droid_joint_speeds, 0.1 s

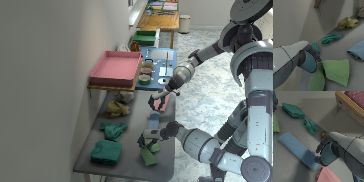R joints 46 44 -68 126 8 -76 64, 527 -68 841, 9 -1 -100, 98 18 8, 15, tips 21 40 154, 30 75 154, 6 76 154. L joints 14 58 -32 121 7 -47 54, 559 287 818, 23 -2 -97, -97 11 -24, 4, tips 22 -49 153, 30 -74 155, 6 -73 154. Torso joints 536. Base. Camera 456 1285 1892, 13 -82 -56, -99 -15 -1

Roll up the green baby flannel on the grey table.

[0.00, 0.00, 0.00, 0.00, 0.00, 0.00, 0.00, 0.88, 0.000, 0.000, 0.000, 0.000, 0.000, 0.000, 0.000, 0.000, 0.000, -0.10, -0.05, 0.02, -0.04, -0.16, 0.09, 0.05, 1.00, 0.000, 0.000, 0.000, 0.000, 0.000, 0.000, 0.000, 0.000, 0.000, 0.000, 0.000, 0.000, 0.00]
